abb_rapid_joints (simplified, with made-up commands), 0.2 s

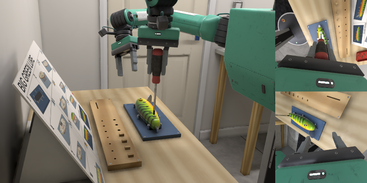R joints 102 66 -97 116 -64 68 -164, 514 -240 111, 0 50 -86, 50 -75 -44, 70. L joints 137 16 -123 108 131 -65 134, 488 17 183, 1 0 -100, 90 -44 0, 29. Torso joints 569. Base. Camera 747 725 387, -26 -90 -34, -96 27 3
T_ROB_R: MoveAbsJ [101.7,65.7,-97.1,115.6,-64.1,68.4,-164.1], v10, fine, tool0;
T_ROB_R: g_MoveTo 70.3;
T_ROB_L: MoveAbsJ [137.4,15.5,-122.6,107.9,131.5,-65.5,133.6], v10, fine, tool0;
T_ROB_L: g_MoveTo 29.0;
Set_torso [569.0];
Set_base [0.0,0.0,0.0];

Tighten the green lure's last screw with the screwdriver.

T_ROB_L: MoveAbsJ [137.0,15.5,-122.8,108.3,131.0,-65.0,133.8], v30, fine, tool0;
T_ROB_L: g_MoveTo 18.7;
